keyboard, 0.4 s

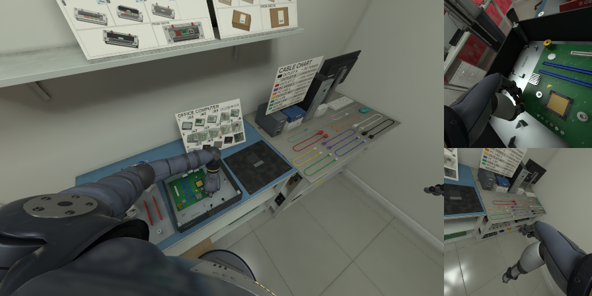R 513 354 106, 0 100 0, 37 0 93, 96, tips 15 -12 123, 21 106 124, 4 106 125, -13 107 122, -28 104 102. L -62 746 346, 1 99 13, 8 -13 99, 9, tips 17 -34 123, 23 -56 124, 6 -60 125, -10 -43 56, -22 -41 51. Base. Camera 788, 0 76 65, 100 0 0

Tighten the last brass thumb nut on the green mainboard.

L> e26 x9 thumb 0 -3 -2 index 0 2 -1 middle -1 3 -2
